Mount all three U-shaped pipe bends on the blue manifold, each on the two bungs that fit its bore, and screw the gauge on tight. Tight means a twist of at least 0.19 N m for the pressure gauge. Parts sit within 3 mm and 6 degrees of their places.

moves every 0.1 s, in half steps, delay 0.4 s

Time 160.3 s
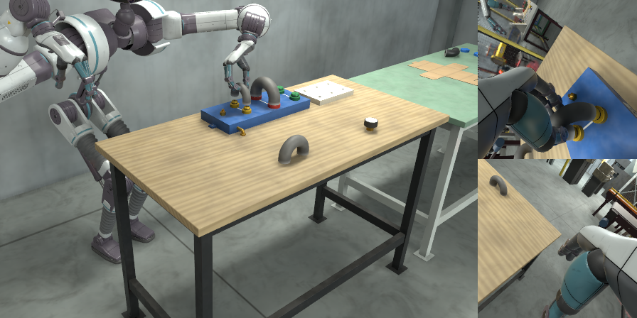C529 R378624588499600500584501445119t521486652i530630654m506630655e274648607 L503658698527591467577500564026t522465653i535419655m509420654e510624840

L499504502489498496500
L497506501492498498500
L497508501496500499500
L499508502
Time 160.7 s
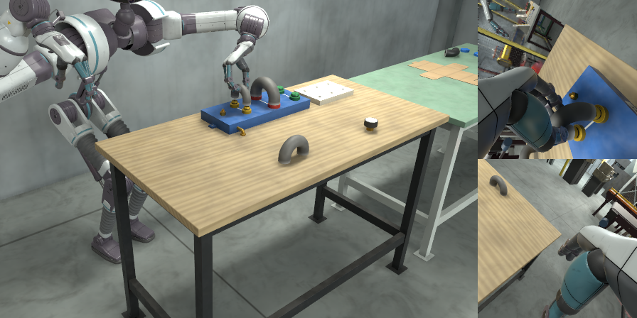C529 R378624588499600500584501445119t521486652i530630654m506630655e274648607 L503659698529587460577503564026t522465653i535419655m509420654e507626845

L500510500
L500510500t504467488i496520493
L500512500
L499512502t504470489i496518494m499512495
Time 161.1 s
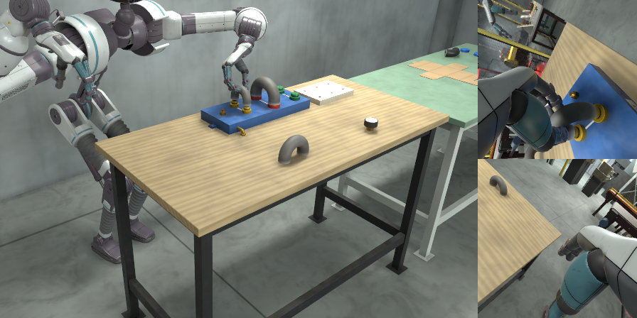C529 R378624588499600500584501445119t521486652i530630654m506630655e274648607 L502660698531584456577505564026t522465653i535419655m509420654e506628847

L499512502t503475492i497516495m499510496
L499510502t503479494i498514496m499508497
Lt502481495i498513497m500507498
Lt502482495m500506498
